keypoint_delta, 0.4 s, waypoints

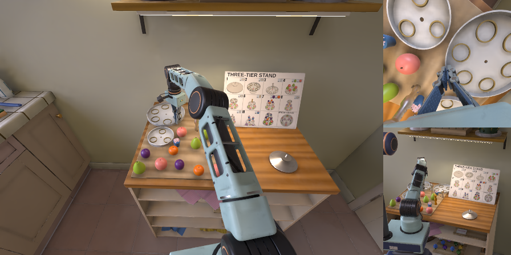R -82 584 706, 1 100 0, -71 1 70, 1. Base. Camera 619, 0 67 74, 100 0 0

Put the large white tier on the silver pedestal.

R520399474494500506502499500
